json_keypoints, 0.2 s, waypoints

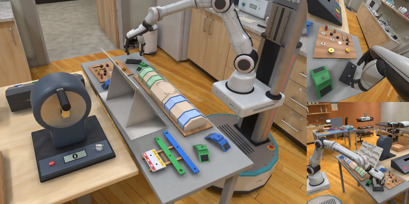R 553 -500 63, 0 0 -100, 86 -51 0, 42, tips 21 23 177, 21 110 178, 9 62 105, -14 57 94, -30 55 85. Base. Camera 1108 1013 825, -34 -73 -59, -91 41 2
{"arm": {"points": [553.0, -500.0, 183.2, 526.6, -484.3, 63.1, 579.7, -515.7, 63.2], "thumb": [21.0, 23.0, 176.8], "index": [21.5, 110.2, 178.2], "middle": [8.7, 61.8, 105.2], "ring": [-14.4, 57.1, 93.7], "little": [-30.4, 55.0, 84.7]}, "base": [0.0, 0.0, 0.000]}

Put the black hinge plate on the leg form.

{"arm": {"points": [560.9, -495.3, 168.0, 534.5, -479.7, 48.0, 587.4, -511.0, 48.0], "thumb": [21.1, 22.7, 176.8], "index": [21.5, 109.4, 178.2], "middle": [8.4, 62.1, 105.1], "ring": [-14.5, 57.1, 93.8], "little": [-30.0, 55.0, 84.7]}, "base": [0.1, 0.0, 0.000]}
